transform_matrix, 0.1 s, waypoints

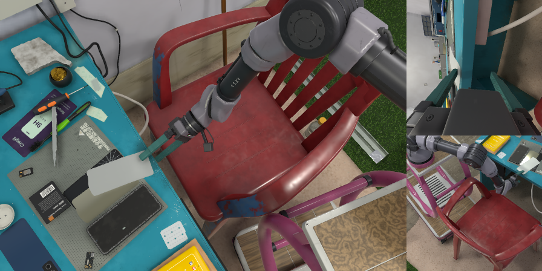R 654 435 782, -18 89 -41, 8 -40 -91, 80. Camera 334 408 1674, 34 -14 -93, -37 -93 0
matrix: 0.981 0.082 -0.177 0.654 0.195 -0.404 0.894 0.435 0.002 -0.911 -0.412 0.782; gripper: 0.080

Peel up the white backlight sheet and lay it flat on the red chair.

matrix: 0.979 0.079 -0.188 0.662 0.203 -0.422 0.884 0.400 -0.009 -0.903 -0.429 0.782
